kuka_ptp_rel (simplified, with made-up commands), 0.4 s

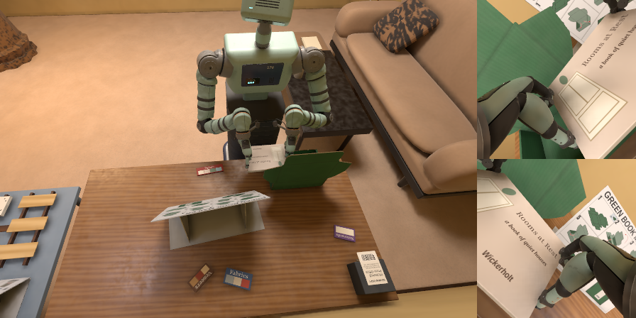R joints 25 14 -29 130 50 -134 84, 413 -94 896, 2 -1 -100, 100 8 2, 52, tips 8 -8 103, 17 35 54, 2 78 104. L joints 31 26 -37 131 56 -130 95, 413 98 894, 3 1 -100, -99 9 -3, 52, tips 9 7 103, 17 -35 53, 1 -79 106. Torso joints 243. Base. Camera 968 -207 1769, -54 7 -84, 10 99 2

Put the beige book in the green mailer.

R: PTP_REL {A1 -0.04, A2 0.09, A3 0.06, A4 0.04, A5 0.04, A6 0.08, A7 -0.05}
R: GRIP(37.5)
L: PTP_REL {A1 0.05, A2 -0.10, A3 -0.05, A4 -0.06, A5 0.00, A6 -0.11, A7 0.06}
L: GRIP(48.4)
SET_base({forward -4.2, left 83.4, turn_left -0.21})
